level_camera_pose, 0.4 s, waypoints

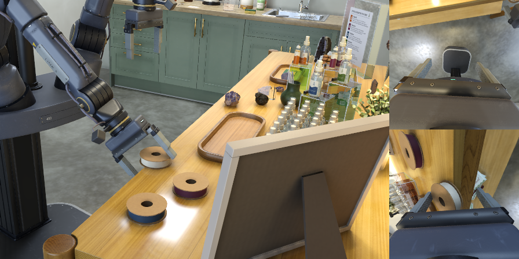R -70 497 901, 67 72 -17, -70 69 17, 110. L -131 282 1198, 0 100 0, -57 0 -82, 110. Camera 1395, 2 40 92, 100 -6 0
R483624475567572483430569517110 L467571550500600500443500418110

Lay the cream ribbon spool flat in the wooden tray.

R482621475577561483440579513082
